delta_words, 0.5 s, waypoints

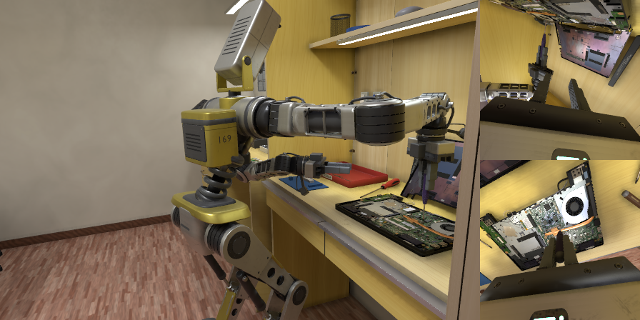R 483 271 796, 0 100 0, 15 0 -99, 13. L 323 259 952, 90 0 -43, 43 0 90, 36. Base. Camera 399, -1 22 98, 100 5 0

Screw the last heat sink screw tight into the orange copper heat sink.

R down 6 away 1 ccw 24 close 13 L down 1 B500500500
